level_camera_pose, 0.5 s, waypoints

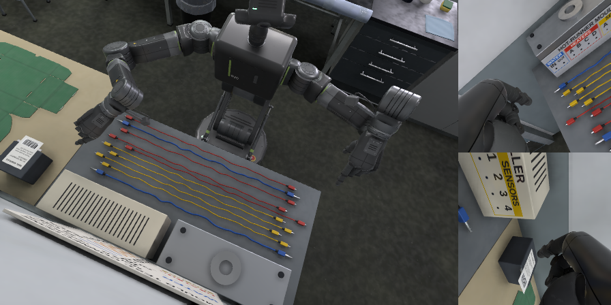R -393 779 417, -66 70 27, -38 0 -92, 68, tips 15 -10 124, 15 103 124, 6 44 75, -10 40 67, -22 39 59. L 418 639 266, 2 100 0, 39 0 92, 68, tips 15 10 124, 15 -103 124, 6 -44 75, -10 -40 66, -22 -39 59. Base. Camera 951, 11 90 41, 99 -12 0
R402695354434570527462500408068t500500500i500500500m500500500r500500500l500500500 L605660316502600500539500592068t500500500i500500500m500500500r500500500l500500500 B500500500

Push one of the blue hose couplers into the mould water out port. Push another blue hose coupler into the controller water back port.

R405703344434570527462500407035t500523501i500475501m500499499 L592675295523597490539500592034t500476501i500525501m500500499
